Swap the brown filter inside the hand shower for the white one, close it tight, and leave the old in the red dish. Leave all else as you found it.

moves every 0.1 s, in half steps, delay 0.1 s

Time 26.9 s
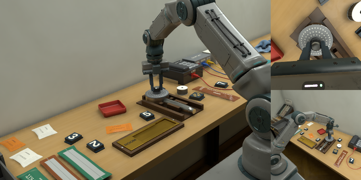C522 R511626560500600500599500517027e541529485

R502498501500394497500
R503498500501394498500
R503498500501394498500
R502498501500392497500
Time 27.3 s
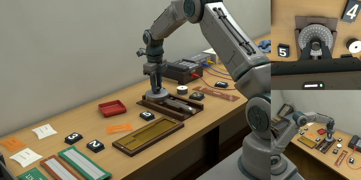C522 R511626560500600500557500582027e547529488

R502498501500392497500
R502498501500394497500
R502498501500394497500
R502498501500394497500
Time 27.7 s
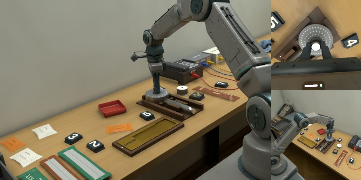C522 R511626560500600500483500598027e552529491

R502498501500394497500
R502498501498392499500
R502498501498392499500
R502498501501404498500
